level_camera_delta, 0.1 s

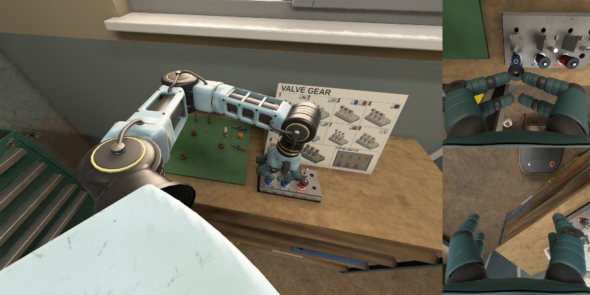R 416 261 -77, 0 100 0, -63 0 78, 112, tips 19 -66 131, 19 66 131, -19 66 131, -19 -66 131. L 166 450 259, -1 100 0, 98 1 -19, 13, tips 19 14 109, 19 -15 109, -19 -10 108, -19 11 108. Base. Head 51 50. Camera 566, 0 77 64, 100 0 0

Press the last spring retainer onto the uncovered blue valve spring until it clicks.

R500500500 L500500501500500499487t500497498i500504498m500499500r500499500 B500500500
